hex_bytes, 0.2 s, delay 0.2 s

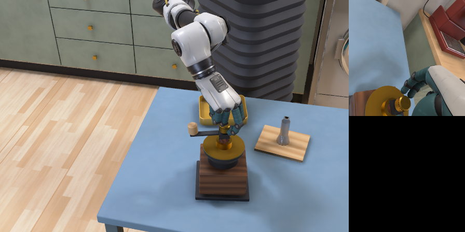R 104 702 872, -1 100 0, 71 1 -71, 36, tips 15 21 124, 24 72 125, 6 72 125, -10 40 62, -22 40 55. Base. Camera 902, -2 61 79, 100 3 0

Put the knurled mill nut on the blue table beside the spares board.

7FC8048037EC7F9C7A9FD8008008008008008008008008008017FC810800800800800800800
